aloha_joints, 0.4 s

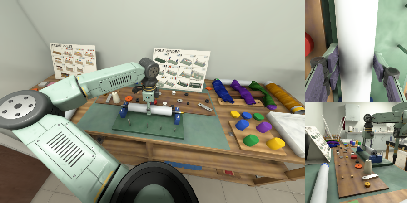R joints -68 107 80 121 71 89 -138, 624 31 89, 0 0 -100, -99 11 0, 49. Torso joints 619. Base. Head 2 45. Camera 238 3 531, 71 2 -71, 3 -100 0
[-1.185, 1.866, 1.403, 2.112, 1.231, 1.558, -2.408, 0.41, 0.619, 0.000, 0.000, 0.000, 0.032, 0.785]

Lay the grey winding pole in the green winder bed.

[-1.183, 1.852, 1.435, 2.127, 1.262, 1.534, -2.415, 0.33, 0.619, 0.000, 0.000, 0.000, 0.031, 0.785]
